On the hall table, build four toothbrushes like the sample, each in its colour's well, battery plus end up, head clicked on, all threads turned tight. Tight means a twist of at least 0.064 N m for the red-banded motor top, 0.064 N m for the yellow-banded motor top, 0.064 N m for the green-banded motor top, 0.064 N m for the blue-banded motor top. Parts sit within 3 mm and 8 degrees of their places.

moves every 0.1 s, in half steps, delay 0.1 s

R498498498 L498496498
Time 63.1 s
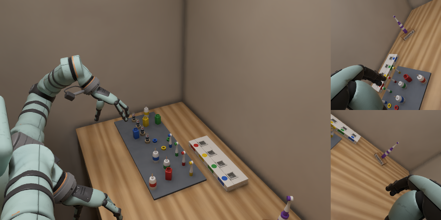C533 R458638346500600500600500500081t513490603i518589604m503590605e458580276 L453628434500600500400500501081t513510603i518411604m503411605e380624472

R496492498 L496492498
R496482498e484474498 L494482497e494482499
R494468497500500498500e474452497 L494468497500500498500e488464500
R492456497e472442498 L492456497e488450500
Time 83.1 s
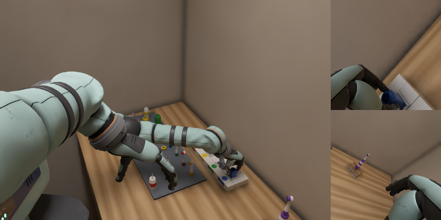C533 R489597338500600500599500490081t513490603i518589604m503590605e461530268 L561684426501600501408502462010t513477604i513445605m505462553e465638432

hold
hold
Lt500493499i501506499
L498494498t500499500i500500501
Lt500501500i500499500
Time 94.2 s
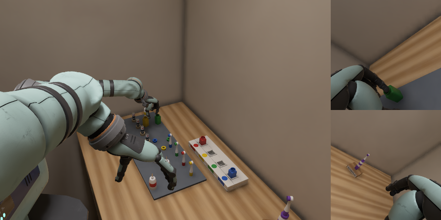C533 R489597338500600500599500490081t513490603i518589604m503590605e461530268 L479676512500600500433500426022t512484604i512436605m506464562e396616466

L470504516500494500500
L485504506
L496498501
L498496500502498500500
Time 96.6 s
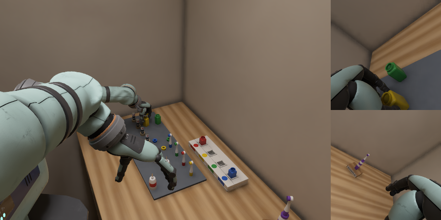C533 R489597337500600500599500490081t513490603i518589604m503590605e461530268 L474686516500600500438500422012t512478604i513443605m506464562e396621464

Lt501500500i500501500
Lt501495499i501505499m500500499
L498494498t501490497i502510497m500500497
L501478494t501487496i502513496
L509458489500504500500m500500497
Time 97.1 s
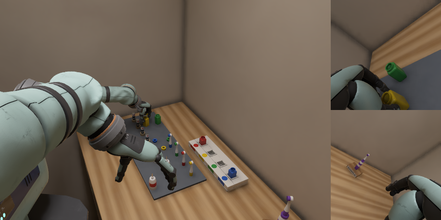C533 R489597338500600500599500490081t513490603i518589604m503590605e461530268 L474685516500600500438500422010t513477604i513445605m506464560e396621464

L534450470500508500500t501487496i502513496m500500497
L559454451500512500500
L574462439500514500500t501488497m500500497
L581470434500516500500
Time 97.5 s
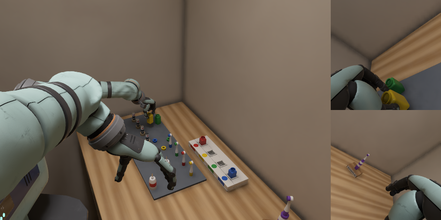C533 R489597337500600500599500490081t513490603i518589604m503590605e461530268 L483676508500600500432500426009t513476604i514445605m506464557e400618466

L583478432500516500500
L583484430500516498500m500500498e559518499
L581486432500516498500e561522496
L581486432498516500500
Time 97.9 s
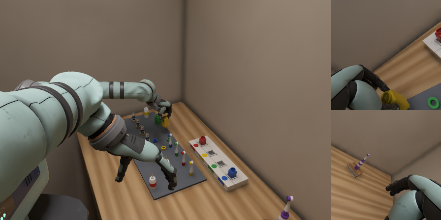C533 R489597338500600500599500490081t513490603i518589604m503590605e461530268 L502672493500600501424500435010t513476604i514445605m506463554e413621466

L581488430498514500500m500499499
L583490430500514500500
L583492432500516498500
L583494432498516498500
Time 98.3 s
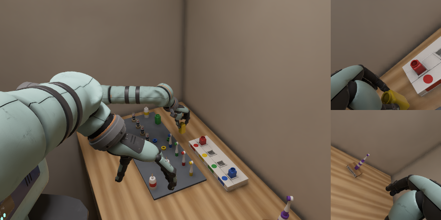C533 R489597338500600500599500490081t513490603i518589604m503590605e461530268 L521671478499600500417500444010t513476604i514445605m506463553e429624464

L581496430498516500500
L579496431500516498500
L570506438500514498500
L559518451500512498500
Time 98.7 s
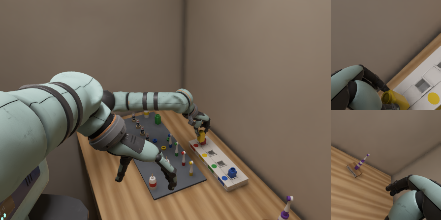C533 R489597338500600500599500490081t513490603i518589604m503590605e461530268 L539671464500600500411500454010t513476604i514445605m506463553e446628456

L534528470500508498500
L512530485500506500500
L500518496
hold
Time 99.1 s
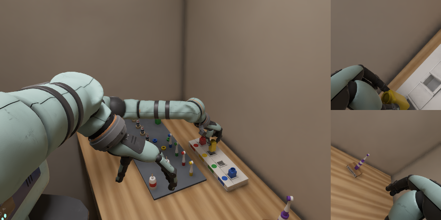C533 R489597337500600500599500490081t513490603i518589604m503590605e461530268 L546678458499600500409499459010t513476604i514445605m506463553e451630452

hold
L496496498500500498500
hold
hold
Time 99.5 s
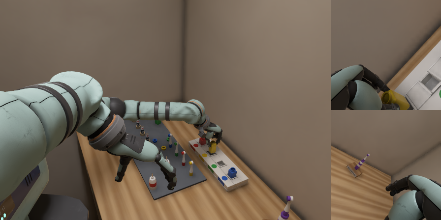C533 R489597338500600500599500490081t513490603i518589604m503590605e461530268 L546678458500600500409500460010t513476604i514445605m506463553e450631452

hold
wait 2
L496494500
hold
Lt502487496i501512496
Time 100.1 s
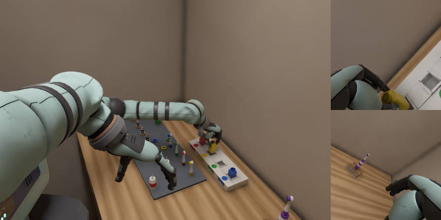C533 R489597338500600500599500490081t513490603i518589604m503590605e461530268 L546678458500600500409500460010t513476604i514445605m506463553e450631452

hold
hold
L498502498502500500500
L498508498504500499500
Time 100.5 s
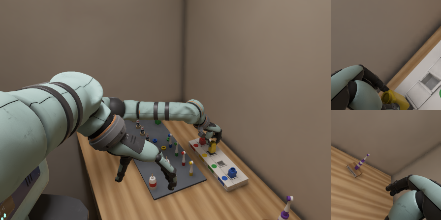C533 R489597338500600500599500490081t513490603i518589604m503590605e461530268 L546678458500600501409500460010t514476604i513445605m506463553e450631452

L496510498
L496510498
L498512500
L498516500
